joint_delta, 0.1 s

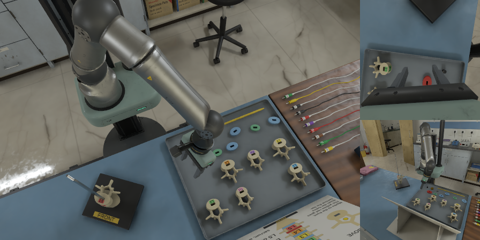R joints -25 29 10 108 -27 54 129, 466 196 90, 6 -31 -95, -98 -21 0, 64. Torso joints 472. Base. Camera 732 114 904, -47 12 -87, 37 92 -7

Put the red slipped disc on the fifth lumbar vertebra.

R440531490470521538610500 B500500500
